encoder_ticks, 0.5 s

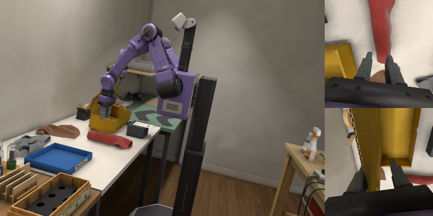R joints 141 19 56 107 -43 -70 -7, 482 -27 287, 31 5 -95, -94 -13 -31, 49. L joints 156 -12 5 125 26 -35 -12, 408 194 142, 0 0 -100, 28 96 0, 31. Torso joints 764. Base. Camera -161 1491 554, 19 -96 -22, -96 -23 17
3650,2262,2681,3268,1554,1253,1971,49,3820,1912,2106,3472,2346,1648,1909,31,764,0,0,2048

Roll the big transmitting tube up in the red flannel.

3626,2247,2682,3205,1569,1234,1936,58,3819,1912,2106,3471,2346,1648,1909,31,764,0,0,2048
